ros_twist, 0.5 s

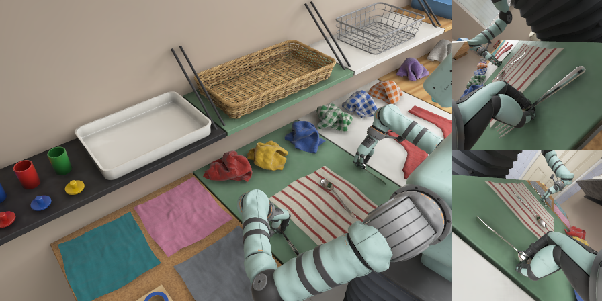R 396 -302 12, 0 0 -100, 20 98 0, 1, tips 13 29 104, 18 42 105, 3 43 105. L 413 146 12, 0 0 -100, 17 99 0, 0, tips 13 -35 103, 17 -43 105, 4 -45 104. Base. Camera -76 790 1028, 57 -51 -65, -69 -73 -4

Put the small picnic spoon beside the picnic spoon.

right_twist: {linear: {x: 0.001, y: 0.000, z: 0.017}, angular: {x: 0.00, y: 0.00, z: 0.00}}
right_gripper: {position: 0.000}
right_thumb: {thumb_x: 0.000, thumb_y: 0.000, thumb_z: 0.000}
right_index: {index_x: 0.000, index_y: 0.000, index_z: 0.000}
right_middle: {middle_x: 0.000, middle_y: 0.000, middle_z: 0.000}
left_twist: {linear: {x: 0.000, y: 0.000, z: 0.017}, angular: {x: 0.00, y: 0.00, z: 0.00}}
left_gripper: {position: 0.000}
left_thumb: {thumb_x: 0.000, thumb_y: 0.000, thumb_z: 0.000}
left_index: {index_x: -0.001, index_y: 0.002, index_z: 0.000}
left_middle: {middle_x: 0.000, middle_y: 0.002, middle_z: -0.002}
cmd_vel: {linear: {x: 0.000, y: 0.000}, angular: {z: 0.000}}
